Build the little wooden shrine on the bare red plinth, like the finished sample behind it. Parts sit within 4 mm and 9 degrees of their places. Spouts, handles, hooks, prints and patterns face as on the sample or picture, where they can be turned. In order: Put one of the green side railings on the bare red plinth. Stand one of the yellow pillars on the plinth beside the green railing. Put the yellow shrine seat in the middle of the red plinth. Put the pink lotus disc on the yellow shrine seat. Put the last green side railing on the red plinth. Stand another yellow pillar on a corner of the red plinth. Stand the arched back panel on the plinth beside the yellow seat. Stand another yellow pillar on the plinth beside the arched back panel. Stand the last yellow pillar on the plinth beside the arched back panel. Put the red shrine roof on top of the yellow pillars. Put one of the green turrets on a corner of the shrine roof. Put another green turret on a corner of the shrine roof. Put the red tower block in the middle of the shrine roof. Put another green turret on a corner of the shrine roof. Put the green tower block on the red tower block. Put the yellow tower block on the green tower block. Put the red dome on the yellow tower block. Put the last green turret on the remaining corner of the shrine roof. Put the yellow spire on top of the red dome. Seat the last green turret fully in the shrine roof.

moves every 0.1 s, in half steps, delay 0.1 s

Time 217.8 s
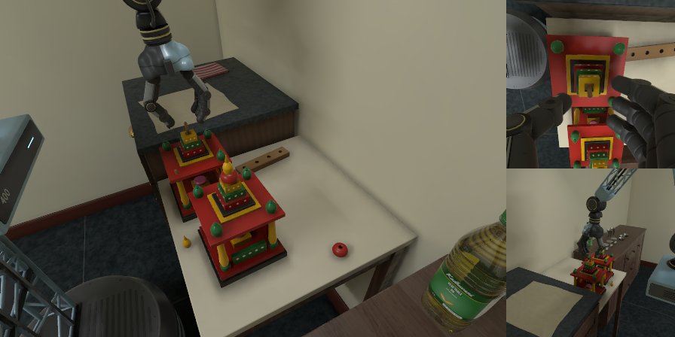C539 R451578406506600502592494539055t500462676i530536678m500539678r470536678e370429375

R572498477498512502500m500498500
R593516470498514500500
R599530466500518500500m500499500e575536551
R601538466500520500500e581542549
R599542464500520500500e585548541
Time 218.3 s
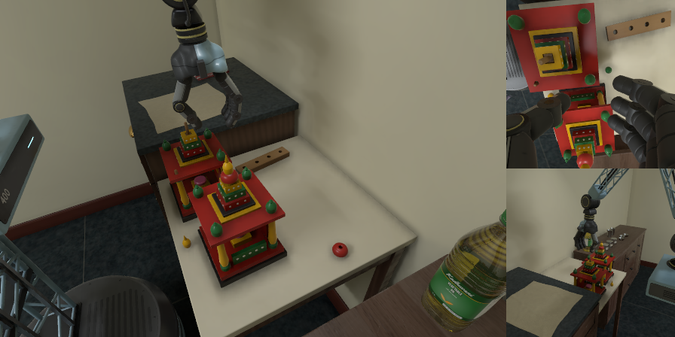C539 R472581400504600501596496527054t500461676i530537678m500538678r470537678e381434383

R597544462500522500500
R597542458500524500500
R595542456500524498500
R591544450500522498500
R589544446500522500500
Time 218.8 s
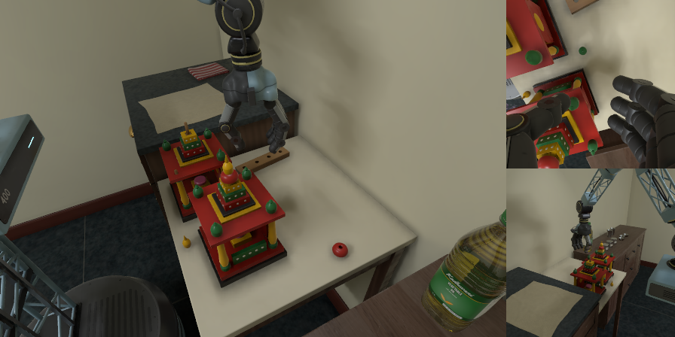C539 R500594388503600499600497504054t500461676i530537678m500538678r470537678e409450392

R587544441502524500500
R583544437502524498500
R579542433500524498500e572560491
R577542431500522500500e570562489
R575544431500522500500
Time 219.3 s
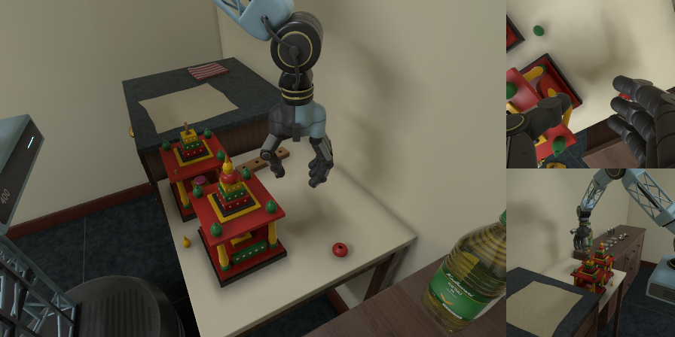C539 R522606371501600499599499483054t500461676i530537678m500538678r470537678e430467390

R575546427500520498500
R571550429500520498500
R567556435500518498500
R555564447500516498500
R541568461500512498500
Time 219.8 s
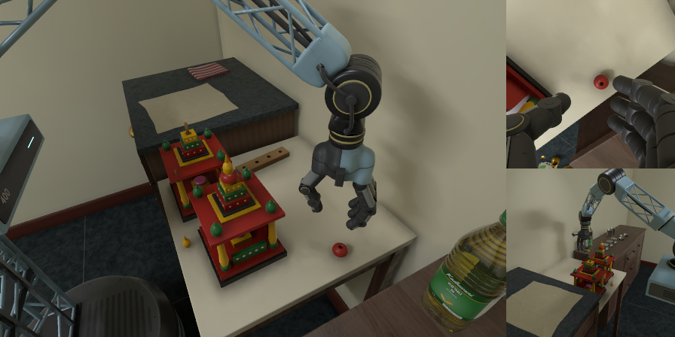C539 R539619355500600499594499467054t500461676i530537678m500538678r470537678e445482383

R522568478500510498500
R510564490500508498500e524546498
R502550498e516534504
R500532502500502500500
R500512500
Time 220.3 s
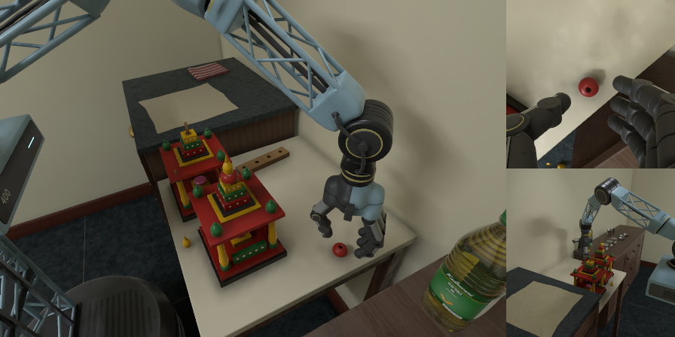C539 R543635350500600499592500460054t500461676i530537678m500538678r470537678e454497380

R498504500
hold
hold
R498518502
R498538502
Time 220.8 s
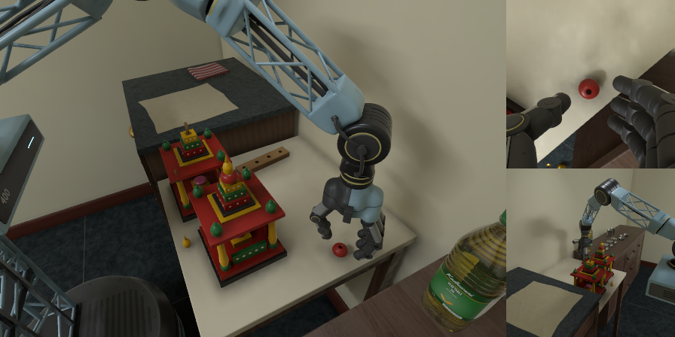C539 R543637350500600499592499460054t500461676i530537678m500538678r470537678e455498380

R498548502
R500542500
R500530500
R500520500
R500508502
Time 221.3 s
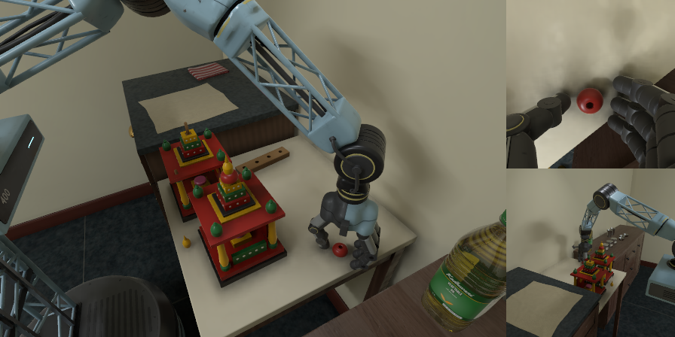C539 R543646351500600499592500460054t500461676i530537678m500538678r470537678e457503379

hold
hold
Rt500504500i500496500m500497500r500496500
R498504500502500498500t500508500i500493500m500493500r500493500
Rt500511500i500490500m500490500r500490500
R500504500t500513500i500489500m500489500r500489500
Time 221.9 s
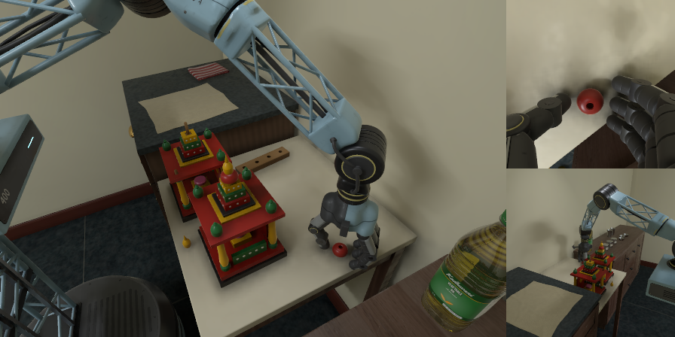C539 R543646351500600501592500460047t500464676i530532678m500533678r470533678e457503378

Rt500502499i500499500m500500501r500499500
Rt500506498i500498499m500498499r500498499
Rt500507498i500497499m500497499r500497499
hold
hold
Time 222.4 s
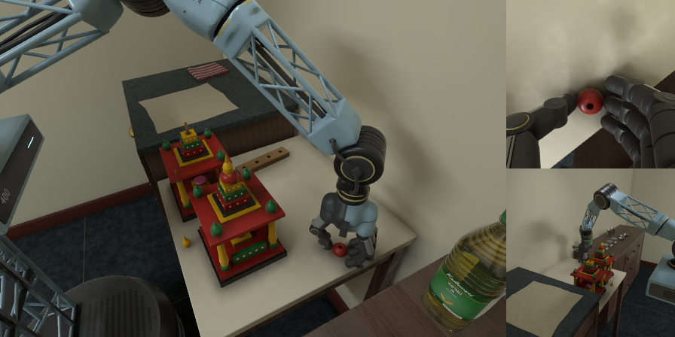C539 R543646351500600501592500460033t500472675i530525677m500527678r470525677e457503378

Rt500504500
hold
hold
hold
Rm500496499
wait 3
R500502500
R500500500
R502498498
hold
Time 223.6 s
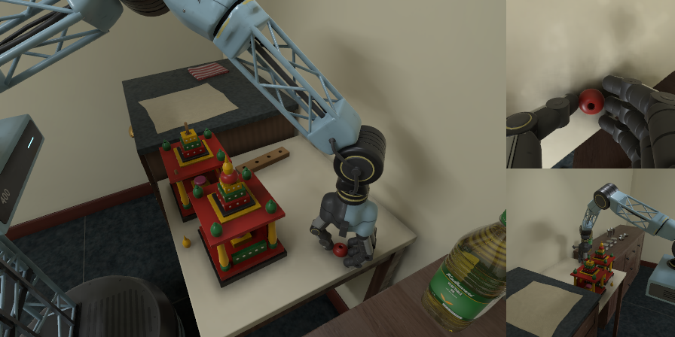C539 R543646351500600501592500460032t500473676i530523677m500528678r470523677e457503378

R500496500i500499500
R498488500m500495499r500499500
R500480500
R500482500
R500488500t500504499
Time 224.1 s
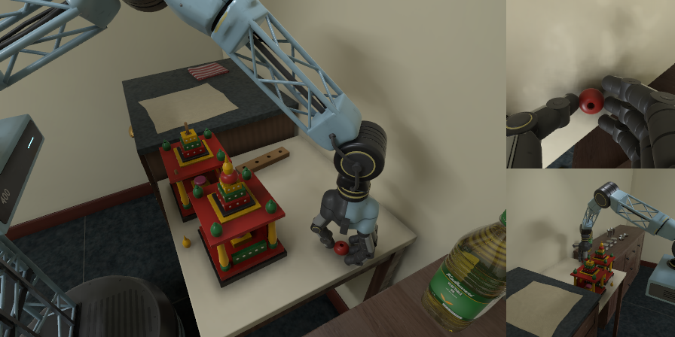C539 R543643351501600500592499460031t500473676i530523677m500527678r470522677e456501378

hold
R500498500
hold
hold
R498478502
R494456504
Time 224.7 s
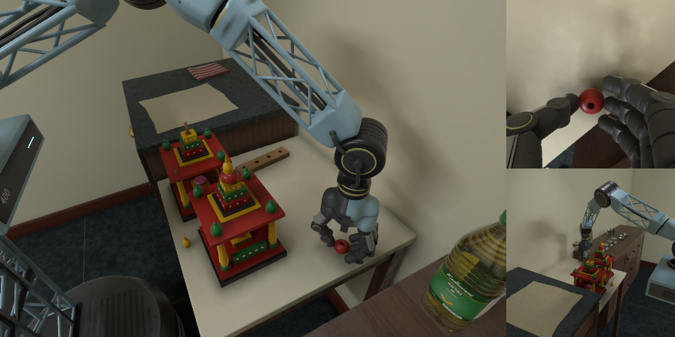C539 R543642351500600500592500460031t500474676i530523677m500528678r470522677e456500379

R482442518500502500500e474456520
R467442533e461448535
R453440549500504500500
R441438557
R435440563500504502500
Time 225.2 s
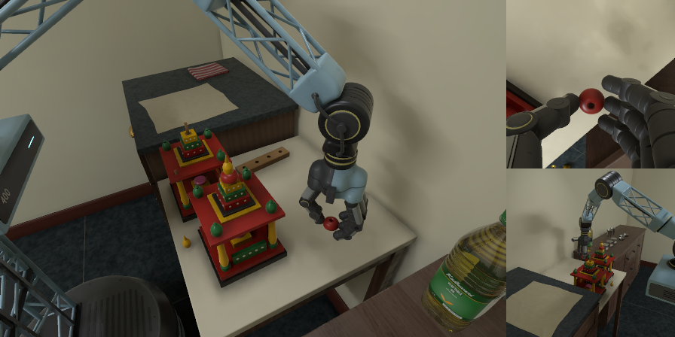C539 R533625360501600501591499458031t500474676i530523677m500528678r470522677e445484386

R435444565498504502500
R433446565498504502500
R431446565500504502500
R431448561500506502500e429446537
R429448559500506502500e427448535
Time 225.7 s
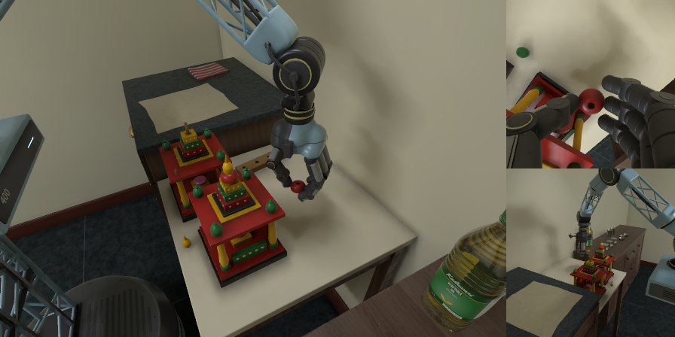C539 R515611377501600500589499454031t500474676i530523677m500528678r470522677e427467396

R427446557500504502500e426448527
R425444553500504502500e422448519
R423446549500506502500e420448515
R421448547500506502500e418448509
R417446545500504502500e416450503
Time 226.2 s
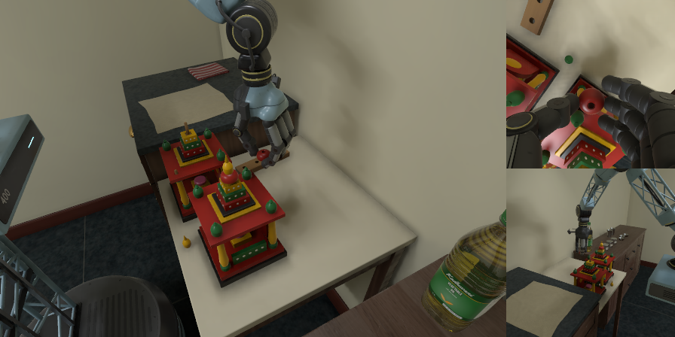C539 R495596391501600500586499450031t500474676i530523677m500528678r470522677e405453401

R415446541500504502500
R415446537500506502500
R413448535500506502500
R413448533500504502500
R411448530500504502500
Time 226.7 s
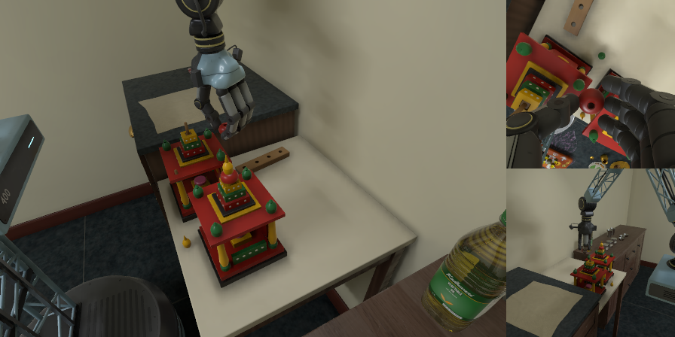C539 R472582401502600501584499446031t500474676i530523677m500528678r470522677e381439396

R413452529
R417458529500504502500
R428470525
R442484521e458484477
R464508513e482496502
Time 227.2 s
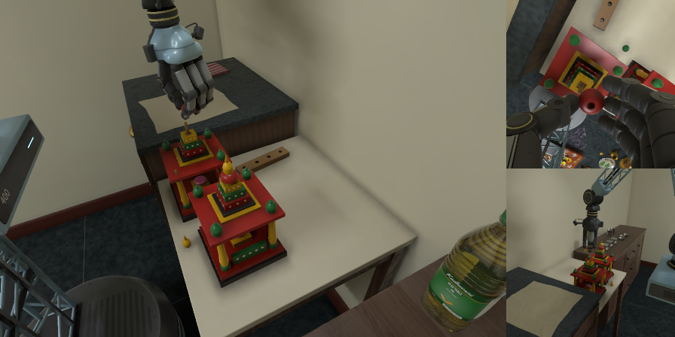C539 R451572407502600501583499444031t500474676i530523677m500528678r470522677e363430385

R482530508498502502500e504506520
R496532502e514510522
R500522500500500502500e512508516
hold
hold
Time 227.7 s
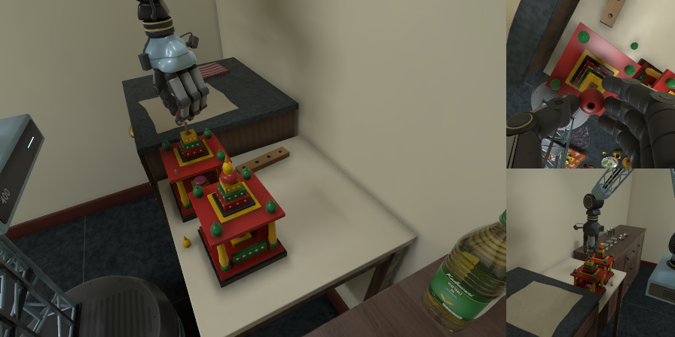C539 R449578408500600500582500443031t500474676i530523677m500528678r470522677e364432388

R500500500
hold
R502502498
R502508498
R504514498498500500500
R502518498
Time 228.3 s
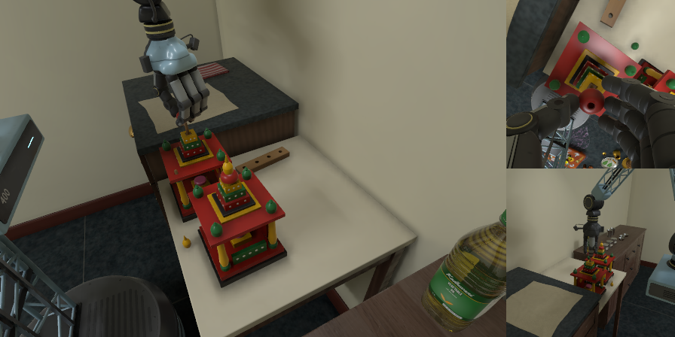C539 R449580408500600499582500443031t500474676i530523677m500528678r470522677e366432390

R502518500
R500528498500500498500
R500538500
R500538500
R500526500
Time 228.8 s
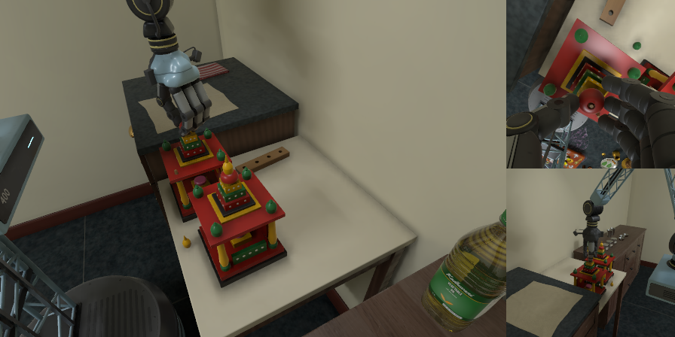C539 R450588408501600499582499443031t500474676i530523677m500527678r470522677e369435395

R500512498
R500504500
R500502500
hold
Rt500502499m500496499
Rt500501500m500499500
